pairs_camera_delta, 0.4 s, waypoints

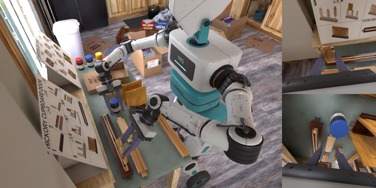R -133 97 1071, 29 93 21, 89 -34 31, 56. L -72 228 802, -54 76 36, -43 -62 66, 45. Base. Camera 1705, -4 -72 -69

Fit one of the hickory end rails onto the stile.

R: position x=+0 y=+0 z=+0 | L: position x=+0 y=+12 z=+10 rotation rx=-0.7 ry=+0.4 rz=+0.8 grip=-12
